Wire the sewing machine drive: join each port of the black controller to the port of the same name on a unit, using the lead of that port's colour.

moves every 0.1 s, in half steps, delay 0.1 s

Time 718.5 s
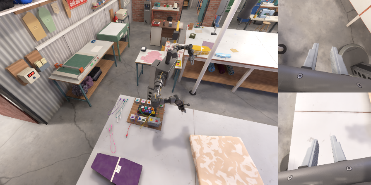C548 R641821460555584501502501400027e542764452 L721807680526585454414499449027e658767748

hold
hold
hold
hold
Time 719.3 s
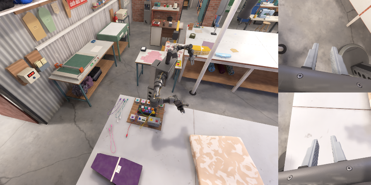C548 R635822458552585501505498400027e539764453 L721807680526585454414499449027e658767748

R372520466485482513500
R363520462483480516500
R361518463481480517500
R359512462480480519500
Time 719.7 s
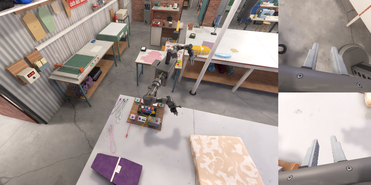C548 R610826451544590498518489402027e522765460 L721807680526585454414500449027e658767748

R361504463480480519500
R361496463477480520500e426478558 Le499500502
R361488463476478522500e428452563
R359482462474478523500e436426569
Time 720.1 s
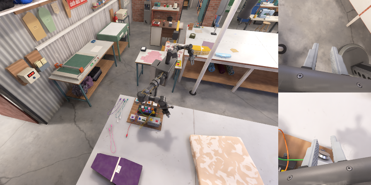C548 R583826444534594490533478408027e505764471 L721807680526585454414499449027e658767748

R361480461473480525500e442424572
R361482461472480527500
R361490461472480527500
R361498461471478528500
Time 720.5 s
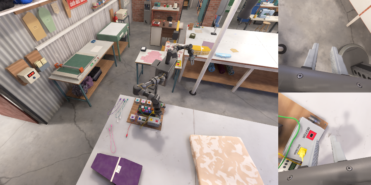C548 R555823436520595477550470419027e493751485 L721807680526585454414499449027e658767748

R359508462472478531500
R361516463471478533500e464498562
R363522462468476534500e463512564
R365528462468476534500e461524568
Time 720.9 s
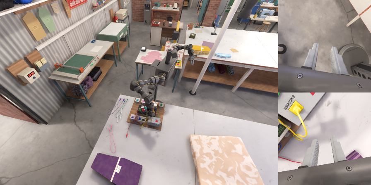C548 R528825429506592461568468434027e485747498 L721807680526585454414499449027e658767748

R362534463470478535500e466532563
R364542464472480535500
R369548464473480534500
R371554463476480533500
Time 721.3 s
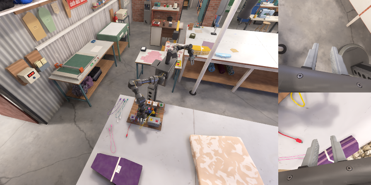C548 R501832421493582444584474452027e478753510 L721807680526585454414499449027e658768748

R373558464477480534500
R377562466477480534500
R379566467478480532500e494580522
R385572467479480530500e501588507
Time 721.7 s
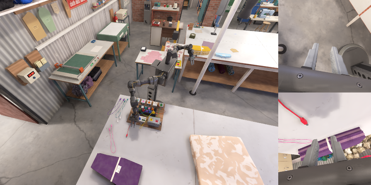C548 R476843415484570431594488467027e475764517 L721807680526585454414499449027e658768748

R409582472482484525500
R437590479485488517500
R471580486491494509500e518584491
R493558492e515564492
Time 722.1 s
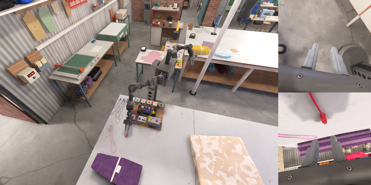C548 R458859410482560422597500477027e476781517 L721807680526585454414499449027e658767748

R504532497
hold
hold
hold
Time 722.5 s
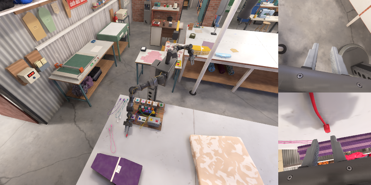C548 R458865410482559421597500477027e478789517 L721807680526585454414499449027e658767748

hold
hold
R500508487500498500500
R500516476
R502526463
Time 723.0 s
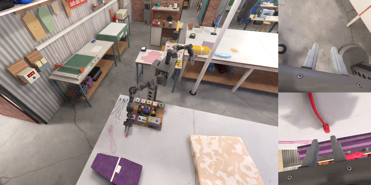C548 R458865409482559421597500478027e478789516 L721807680526585454414499449027e658767748

R502532463
R502532472
R502528487499500502473e517536488
R501518498
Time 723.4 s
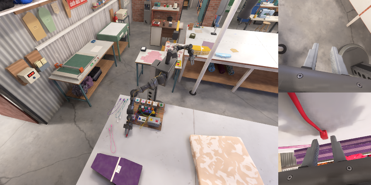C548 R459871402483559421598500478027e483795509 L721807680526585454414500449027e658767748

hold
hold
hold
hold
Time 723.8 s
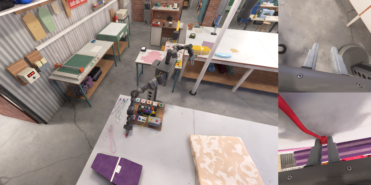C548 R459873402482558421598500478013e484798509 L721807680526585454414499449027e658767748

R500496500
R500478500501500498500
R502452501503498499500
R507418503508492497500
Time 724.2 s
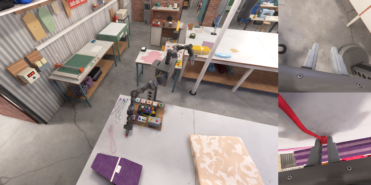C548 R459872402482559421598500478013e483797509 L721807680526585454414500449027e658767748

R514390507514484498500
R523370508523476498500
R530362512530468497500e489350486
R540362514537464497500e508350473
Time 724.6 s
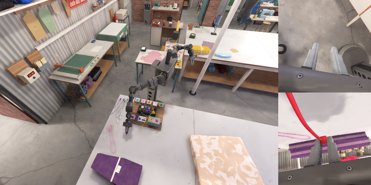C548 R461853403490566425599501487013e478777510 L721807680526585454414500449027e658767748

R548364516540462499500e525354465
R567376523543460503500
R587392532544456505500
R609420541545454508500
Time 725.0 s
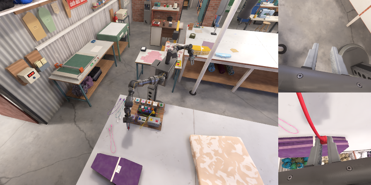C548 R470826407506583444599501512013e482748504 L721807680526585454414500449027e658768748

R623442549545454513500
R630468553545456517500
R634486553544456519500
R636504554541456522500
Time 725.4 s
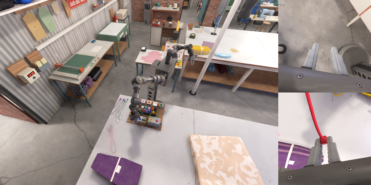C548 R492814416510596474591502541013e495726495 L721807680526585454414500449027e658768748

R636516554540456523500
R634524555536456526500e589478429
R630530553535456530500
R620532550531456532500e597510422
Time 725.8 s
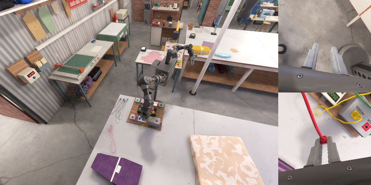C548 R518816426497600501575501566013e512717482 L721807680526585454414500449027e658767748

R606532543528458533500
R593530537526458534500
R580528531522458537500
R572530530520458538500
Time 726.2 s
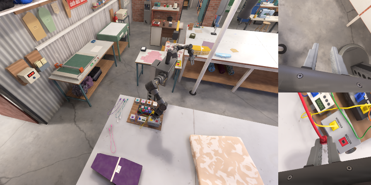C548 R540822435472595516552501585013e533720468 L721807680526585454414500449027e658767748

R561550525517462535500
R546576520511472528500
R527582513506484516500
R511568505502492505500
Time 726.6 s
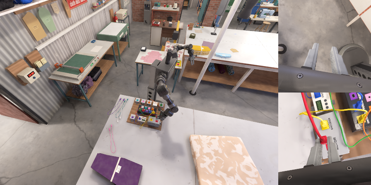C548 R552831440446583516529500596013e560727457 L721807680526585454414499449027e658767748

R500540500
hold
R499502502
hold
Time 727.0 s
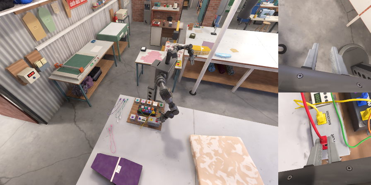C548 R553841441443581515525500597013e565734454 L721807680526585454414500449027e658767748

hold
hold
hold
R499500497
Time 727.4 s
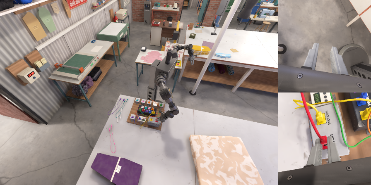C548 R554841441443581515525500597013e565734454 L721807680526585454414499449027e658767748

hold
hold
hold
hold
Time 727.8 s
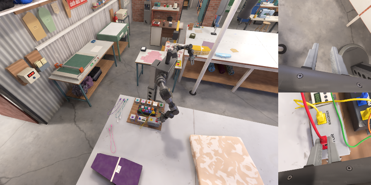C548 R553841441443581515525500597013e565734454 L721807680526585454414499449027e658767748

hold
R498502499
R500508500
R501512498
R503512499
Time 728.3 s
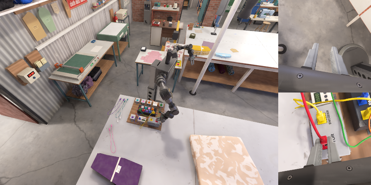C548 R553842441443581515526500597013e566734454 L721807680526585454414499449027e658767748

R501512498
R501512498
R500512500
R500510500
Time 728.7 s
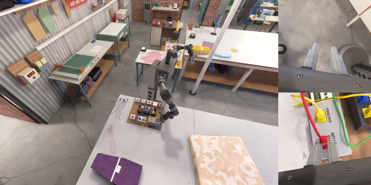C548 R554844440443581515526500597013e567736454 L721807680526585454414499449027e658767748

R500510500
R500512500
R498514499
R498516499
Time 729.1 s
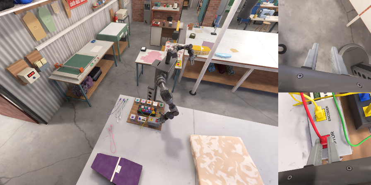C548 R554846440443581515525501597013e567738453 L721807680526585454414499449027e658767748

R498516499
R498518499
R498522499
R498526499501500498500
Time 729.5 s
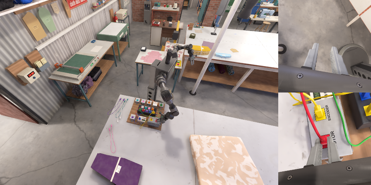C548 R554847440442580514525501597013e569739453 L721807680526585454414499449027e658767748

R498528499
R498526499
hold
R498504495500500500500
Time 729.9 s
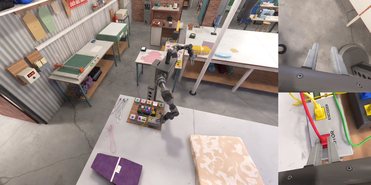C548 R554848440442580514525501597013e570740453 L721807681526585454414499449027e658767748

R499504497501500498500
hold
hold
hold
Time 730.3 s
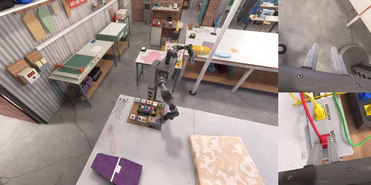C548 R554848440442580515525500597013e570740453 L721807680526585454414499449027e658767748

hold
R499502497500500500500
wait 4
R501502498500500500514
hold
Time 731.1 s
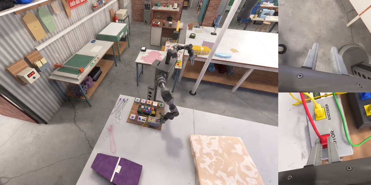C548 R554848440442580515525500597013e570740453 L721807680526585454414499449027e658767748

hold
hold
hold
hold
R503492499499500497500
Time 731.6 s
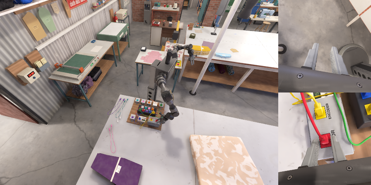C548 R554848440442580515525500597027e570740453 L721807680526585454414499449027e658767748

R512478499
R520454496
R527426495
R537406496501502494500
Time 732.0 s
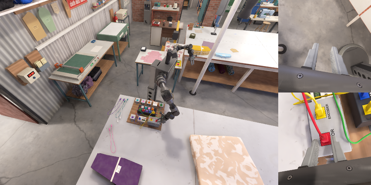C548 R556844440443581515525501597027e569736454 L721807680526585454414500449027e658767748

R554398499501508483500
R575406505506510469500
R597428511510510456500
R615448515514500447500
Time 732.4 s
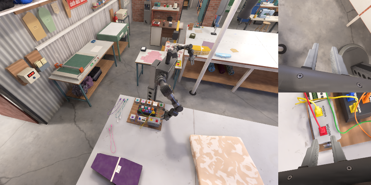C548 R566825439453586517529497596027e566723459 L721807680526585454414499449027e658767748

R621456515517484446500
R623456516513464449500
R625456517502450454500
R618458518489446464500
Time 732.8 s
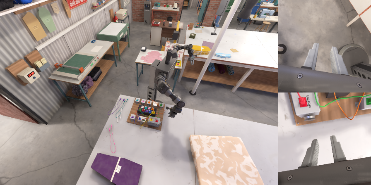C548 R589815442483596524515479597027e558718462 L721807680526585454414500449027e658767748

R609460517476452471500
R589468513472464480500
R565476509474476485500
R540486504482486491500
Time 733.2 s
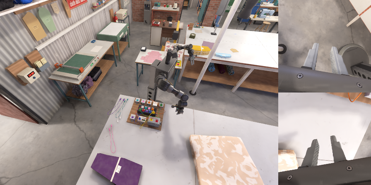C548 R611807446497600508480491598027e560712466 L721807680526585454414499449027e658767748

R520494500
hold
hold
hold
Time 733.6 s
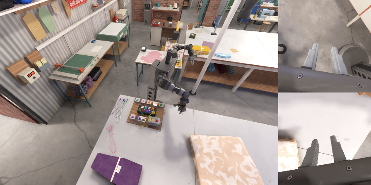C548 R616805446501600500474500596027e561710467 L721807680526585454414499449027e658767748

hold
R499492502e493500497 L500492500e500494500
R499478502e493486497 L500478500e500480500
R500462500e495466497 L500462500e500464500
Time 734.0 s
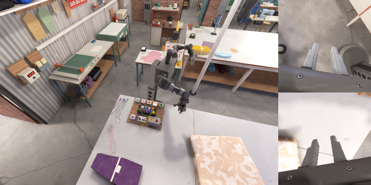C548 R616804446501600500474500597027e561710467 L721806680526585454414500449027e658767748

R498448499e499450502 L498450499e503454499
R500442500e498446504 L500442500e503450499
R500446500e498450504 L500446500e503452499
R500456500e499456502 L500456500e500456500
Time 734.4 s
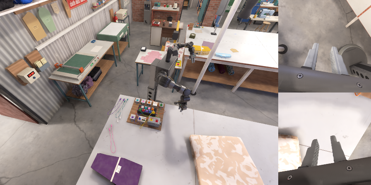C548 R616794446501600500474500597027e560702467 L721796680526585454414500449027e659759747

R500460500e498458499 L500460500e500458500
R500458500e498456499 L500458500e500456500
R500456500e498454499 L500456500e500454500
R500460500e499456497 L498458499e497454501
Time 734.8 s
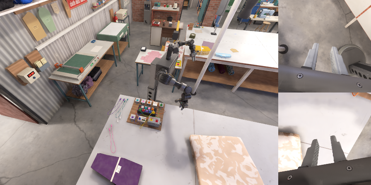C548 R616786446501600500474500597027e560693467 L721787680526585454414499449027e659750747

R500470500e500464496 L500470500e495460502
Re500480496 L500486500
hold
hold
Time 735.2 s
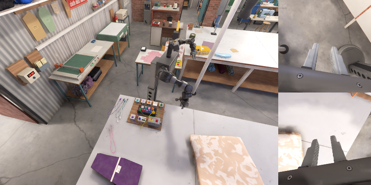C548 R616781446501600500474500597027e561686467 L721783680526585454414499449027e658742748

hold
hold
hold
B500500506
B500500520
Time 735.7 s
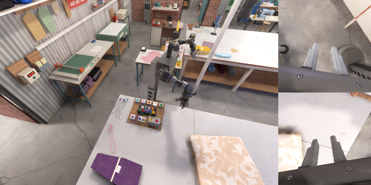C548 R616781446501600500474500597027e561686467 L721783680526585454414499449027e658743748

R502500501 L499498502 B500500539
L500500504 B500500554
R505498504 B500500560
L499502506 B500500558
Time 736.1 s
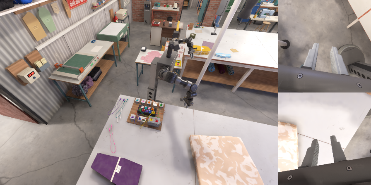C548 R632781450501600501464500593027e575686465 L713782693531585457419500441027e644742754

B500500549
B500500534
L499496493 B500500515
R494502493 L502498492 B496500502
